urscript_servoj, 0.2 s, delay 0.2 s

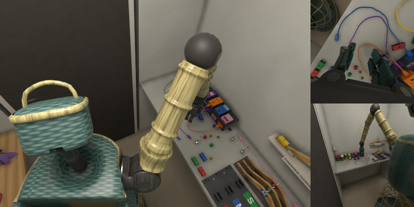R joints 152 17 -31 126 2 -22 91, 498 -523 134, 0 0 -100, 78 -62 0, 46. Torso joints 668. Base. Camera -158 -211 1180, 58 -6 -81, -2 -100 6
servoj([2.6599, 0.3008, -0.5429, 2.1963, 0.0364, -0.3787, 1.5950])
rq_move(150)
set_torso([0.668])
set_base([0.000, 0.000, 0.0000])

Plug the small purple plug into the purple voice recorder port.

servoj([2.6472, 0.3512, -0.6015, 2.3240, 0.0640, -0.2273, 1.6978])
set_base([0.000, 0.000, 0.0001])
